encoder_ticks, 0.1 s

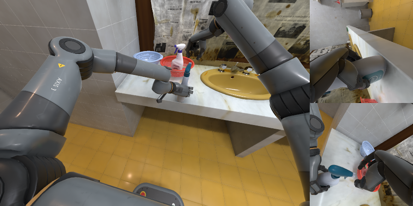R joints 84 35 -41 66 80 -78 -21, 725 -56 281, 16 -5 -99, 48 88 3, 18, tips 17 22 123, 26 70 125, 6 44 75, -13 40 67. L joints 99 44 -106 86 -155 1 -164, 681 -41 68, 83 -15 -53, 18 98 0, 47, tips 17 -13 124, 26 -76 125, 6 -76 124, -15 -75 121. Torso joints 566. Camera 128 18 502, 68 16 -72, 23 -97 0
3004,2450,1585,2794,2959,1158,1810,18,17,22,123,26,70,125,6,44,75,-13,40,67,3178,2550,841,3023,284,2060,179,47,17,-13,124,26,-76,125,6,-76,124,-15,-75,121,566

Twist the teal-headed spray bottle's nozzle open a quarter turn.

3004,2450,1585,2793,2959,1158,1809,18,17,23,124,25,71,125,6,44,75,-13,40,67,3184,2548,818,2987,258,1954,181,32,19,-35,120,25,-63,123,6,-69,123,-15,-71,120,566
